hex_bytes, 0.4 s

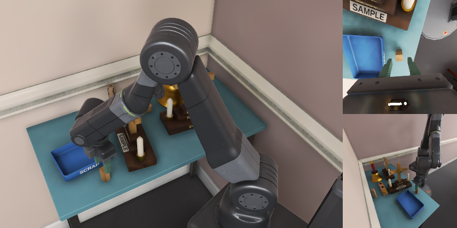R -196 887 676, 0 100 0, 69 0 -73, 43. Camera 971, 2 70 72, 100 -3 0

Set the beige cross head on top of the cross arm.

80C7FF8098008008009CF
